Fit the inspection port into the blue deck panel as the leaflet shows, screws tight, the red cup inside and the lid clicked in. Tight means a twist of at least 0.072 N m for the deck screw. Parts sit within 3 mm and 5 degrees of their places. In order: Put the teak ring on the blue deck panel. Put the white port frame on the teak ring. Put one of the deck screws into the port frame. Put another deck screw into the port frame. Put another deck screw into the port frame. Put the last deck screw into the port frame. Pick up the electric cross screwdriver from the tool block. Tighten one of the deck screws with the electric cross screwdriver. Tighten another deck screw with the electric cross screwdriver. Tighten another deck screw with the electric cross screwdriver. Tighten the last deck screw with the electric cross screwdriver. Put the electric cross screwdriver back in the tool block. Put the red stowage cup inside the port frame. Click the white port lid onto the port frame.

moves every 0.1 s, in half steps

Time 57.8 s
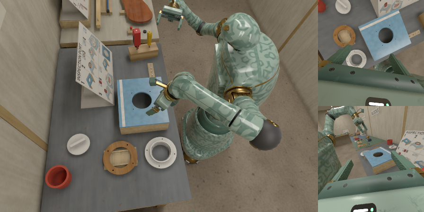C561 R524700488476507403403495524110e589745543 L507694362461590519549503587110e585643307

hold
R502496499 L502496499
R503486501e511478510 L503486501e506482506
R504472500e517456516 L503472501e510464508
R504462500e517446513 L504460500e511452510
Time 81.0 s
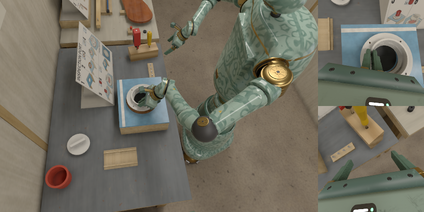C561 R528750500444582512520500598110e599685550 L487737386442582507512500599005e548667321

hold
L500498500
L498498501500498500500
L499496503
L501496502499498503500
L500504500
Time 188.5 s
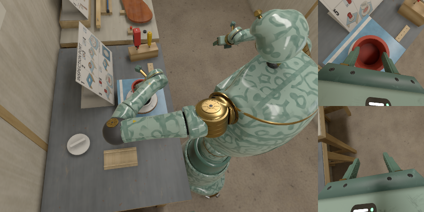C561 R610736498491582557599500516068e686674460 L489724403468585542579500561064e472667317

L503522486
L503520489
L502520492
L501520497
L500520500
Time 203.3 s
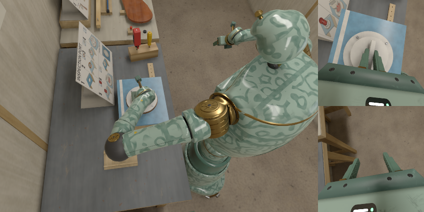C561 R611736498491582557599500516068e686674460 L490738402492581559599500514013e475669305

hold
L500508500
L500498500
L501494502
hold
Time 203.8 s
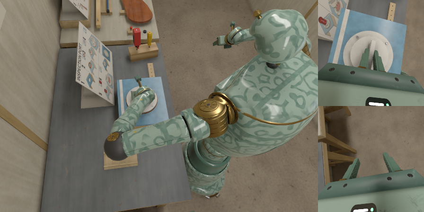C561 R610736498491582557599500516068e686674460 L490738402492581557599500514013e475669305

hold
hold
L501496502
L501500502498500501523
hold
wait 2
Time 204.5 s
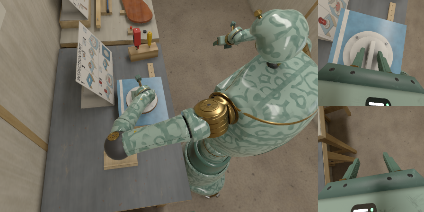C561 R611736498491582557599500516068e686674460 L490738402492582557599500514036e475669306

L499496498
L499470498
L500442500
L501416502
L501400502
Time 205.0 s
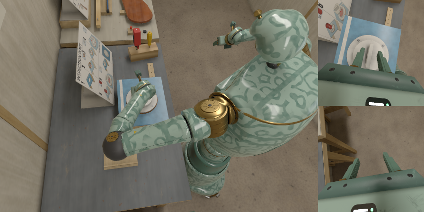C561 R610736498491582557599500516068e686674460 L490726402492582557599500514036e474664304

L500396500
L498398501
L499414503
L501436502
L500464500
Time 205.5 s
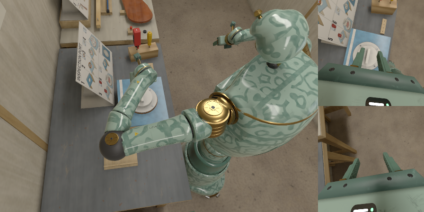C561 R611736498491582557599500516068e686674460 L490702402492582557599500514036e474655302

hold
hold
hold
hold
hold
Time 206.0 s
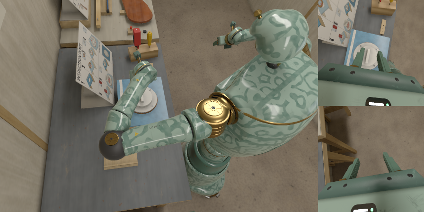C561 R610736498491582557599500516068e686674460 L490700402492582557599500514036e474655302

hold
hold
hold
hold
hold
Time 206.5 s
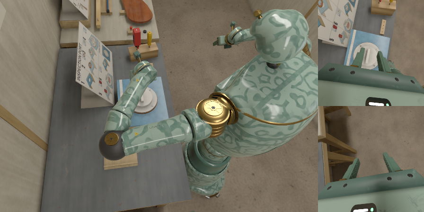C561 R610736498491582557599500516068e686674460 L490700402492582557599500514036e474655302

done
